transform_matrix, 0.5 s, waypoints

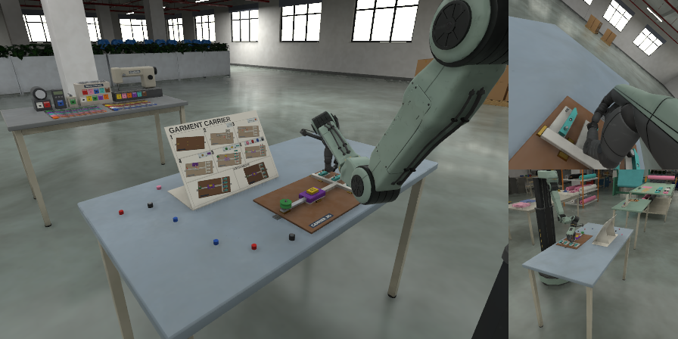R 606 -329 896, 2 -4 -100, 12 -99 4, 3, tips 22 39 128, 24 70 130, 8 52 77, -13 50 69. Base. Camera -140 573 1387, 76 -52 -40, -56 -83 0
matrix: 0.992 0.122 0.016 0.606 0.123 -0.992 -0.038 -0.329 0.012 0.039 -0.999 0.896; gripper: 0.003; thumb: 0.022 0.039 0.128; index: 0.024 0.070 0.130; middle: 0.008 0.052 0.077; ring: -0.013 0.050 0.069
base: 0.000 0.000 0.000

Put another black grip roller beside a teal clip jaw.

matrix: 0.999 0.036 0.004 0.538 0.036 -0.998 -0.046 -0.360 0.002 0.046 -0.999 0.885; gripper: 0.000; thumb: 0.023 0.043 0.126; index: 0.025 0.066 0.129; middle: 0.008 0.053 0.077; ring: -0.013 0.052 0.068
base: 0.000 0.000 0.001
